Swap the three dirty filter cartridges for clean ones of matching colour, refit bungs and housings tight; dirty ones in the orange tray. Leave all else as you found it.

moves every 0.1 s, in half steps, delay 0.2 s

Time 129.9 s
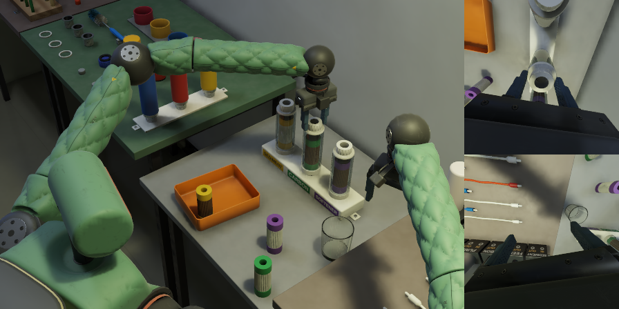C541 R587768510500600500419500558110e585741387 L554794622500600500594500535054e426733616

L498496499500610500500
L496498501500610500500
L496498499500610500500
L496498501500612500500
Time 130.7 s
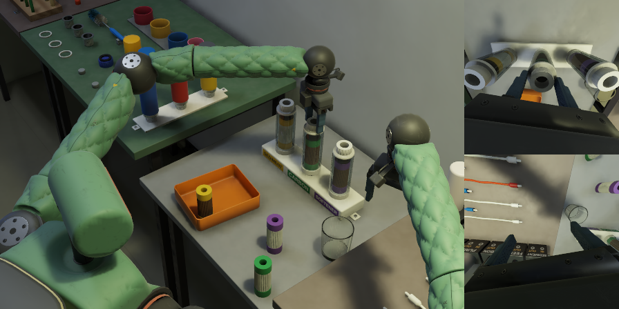C541 R587768510500600500419500558110e585741387 L554794622500600500530500405054e427744620

L498496501500520500476
L498498499500508500500
hold
hold
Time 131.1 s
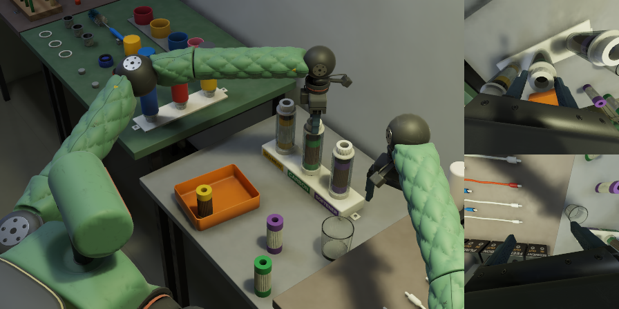C541 R587768510500600500419500558110e585741387 L554794622500600500497500400054e427746621

L496496499
hold
hold
hold
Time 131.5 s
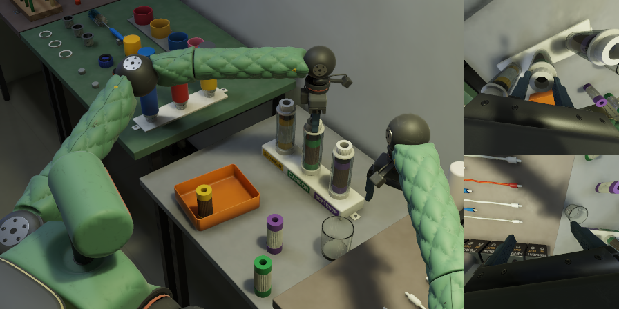C541 R587768510500600500419500558110e585741387 L554794622500600500496500400043e427746621

hold
L496496499501454498500
L496494499501408498500
L496494499501388498500e514484487
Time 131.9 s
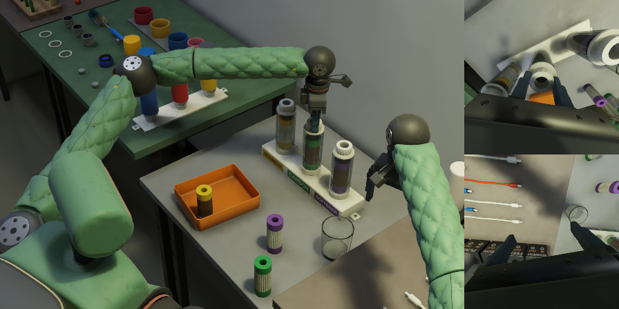C541 R587768510500600500419500558110e585741387 L554794622500600500499500400043e427746621

L496494499501386498500
L497492497501386498500
L497492497500386500500
L497492497500386500500e515482483
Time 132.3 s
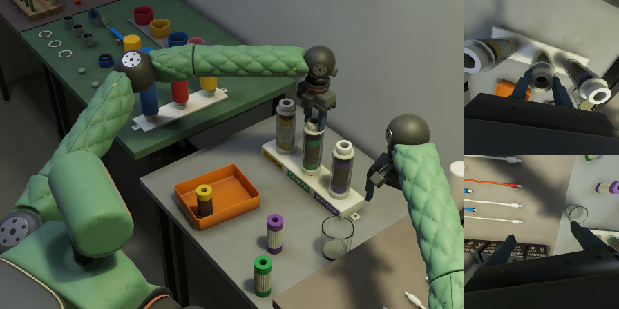C541 R587768510500600500419500558110e585741387 L554794622500600500571500430043e427742619

L497492497501390498500e517478482
L497490497500388500500
L496490499500386500500
L497490497500388500500
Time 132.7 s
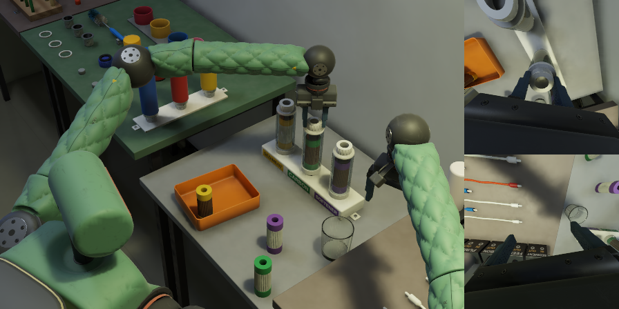C541 R587768510500600500419500558110e585741387 L554794622500600500600500506043e427736617

L497488497500386500500
L497488497500384500500
L498488499500396500500
L498496501500434500500
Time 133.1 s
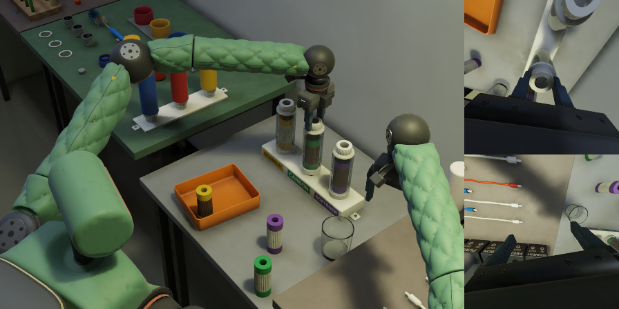C541 R587768510500600500419500558110e585741387 L554793622500600500563500578043e426730614

hold
L496500501500496500500
hold
L496496499
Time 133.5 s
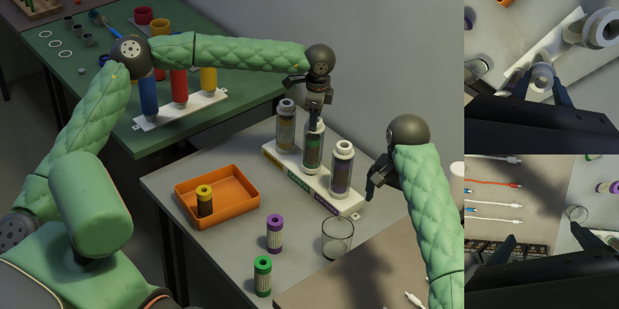C541 R587768510500600500419500558110e585741387 L554792622500600500528500596043e427726611

L496492499
L496476499500502500500
L496456499500504500500
L496428499500504500500e520484481
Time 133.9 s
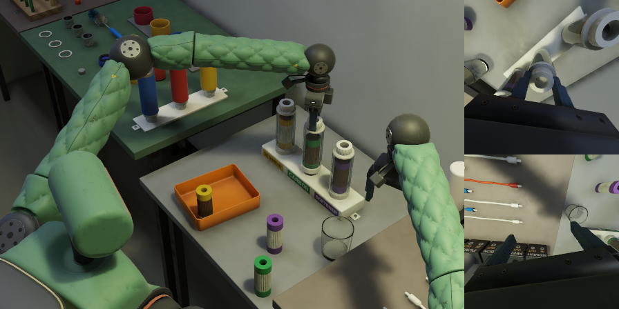C541 R587768510500600500419500558110e585741387 L554792622500600500528500596043e427726611

L496406499500504500500
L496390499500504500500
L496390499500504500500
L498388499500504500500
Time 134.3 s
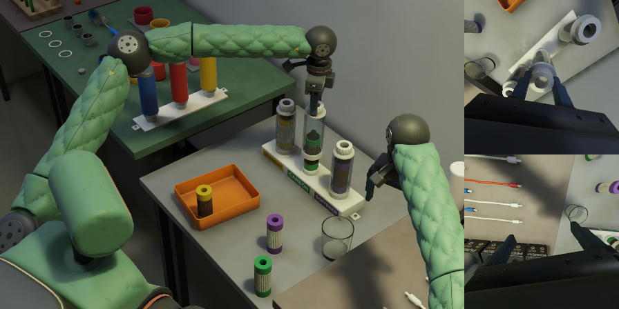C541 R587768510500600500419500558110e585741387 L554779622500600500530500595043e427721608

L492398498500504500500
L477424492
L461458483500504500500
L439500473500504500500
